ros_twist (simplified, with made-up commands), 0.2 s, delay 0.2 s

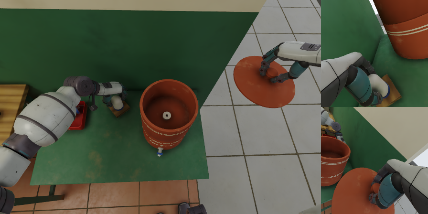R 511 -392 428, 5 2 -100, 91 41 6, 18, tips 21 37 153, 29 77 154, 6 75 154. L 743 159 85, -1 0 -100, -34 94 0, 50, tips 21 -19 153, 30 -88 155, 6 -90 154. Camera 286 99 925, 39 -16 -91, -29 -95 4

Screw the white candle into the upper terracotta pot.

right_twist: {linear: {x: 0.000, y: 0.000, z: 0.000}, angular: {x: 0.00, y: 0.00, z: 0.00}}
right_gripper: {position: 0.004}
right_thumb: {thumb_x: 0.000, thumb_y: 0.000, thumb_z: 0.000}
right_index: {index_x: 0.000, index_y: 0.000, index_z: 0.000}
right_middle: {middle_x: 0.000, middle_y: 0.000, middle_z: 0.000}
left_twist: {linear: {x: 0.000, y: 0.000, z: 0.000}, angular: {x: 0.00, y: 0.00, z: 0.00}}
left_gripper: {position: 0.047}
left_thumb: {thumb_x: 0.000, thumb_y: 0.000, thumb_z: 0.000}
left_index: {index_x: 0.000, index_y: 0.000, index_z: 0.000}
left_middle: {middle_x: 0.000, middle_y: 0.022, middle_z: -0.001}
